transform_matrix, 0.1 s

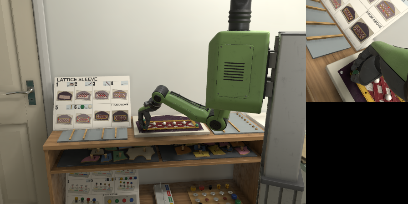R 509 -313 45, 3 -2 -100, 86 -51 4, 10, tips 15 33 125, 24 56 126, 6 60 125, -10 40 66. Base. Camera -37 891 548, 37 -89 -27, -92 -38 0
matrix: 0.508 0.861 0.031 0.509 0.861 -0.507 -0.022 -0.313 -0.003 0.037 -0.999 0.045; gripper: 0.010; thumb: 0.015 0.033 0.125; index: 0.024 0.056 0.126; middle: 0.006 0.060 0.125; ring: -0.010 0.040 0.066
base: 0.000 0.000 0.000

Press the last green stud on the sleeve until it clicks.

matrix: 0.509 0.860 0.030 0.509 0.861 -0.508 -0.024 -0.313 -0.005 0.038 -0.999 0.045; gripper: 0.000; thumb: 0.016 0.038 0.123; index: 0.023 0.055 0.125; middle: 0.006 0.058 0.125; ring: -0.010 0.040 0.064
